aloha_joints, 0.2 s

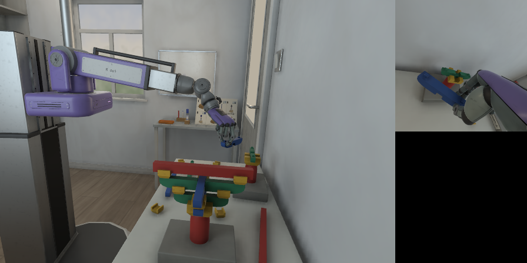R joints 12 81 87 -25 -50 47, 694 -182 923, 4 2 -100, 68 -73 2, 15, tips 15 32 121, 23 62 123, 7 62 122, -8 28 65, -17 31 56. Torso joints 711. Base. Camera 539 -983 1149, 5 97 -23, 100 -5 4
[0.208, 1.412, 0.087, -0.435, -0.874, 0.816, 0.16, 0.015, 0.032, 0.121, 0.023, 0.062, 0.123, 0.007, 0.062, 0.122, -0.008, 0.028, 0.065, -0.017, 0.031, 0.056, 0.711, 0.000, 0.000, 0.000]

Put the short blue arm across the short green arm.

[0.176, 1.459, 0.111, -0.555, -1.030, 1.094, 0.00, 0.017, 0.049, 0.115, 0.022, 0.053, 0.121, 0.006, 0.053, 0.119, -0.008, 0.028, 0.064, -0.017, 0.031, 0.057, 0.711, 0.000, 0.000, 0.000]
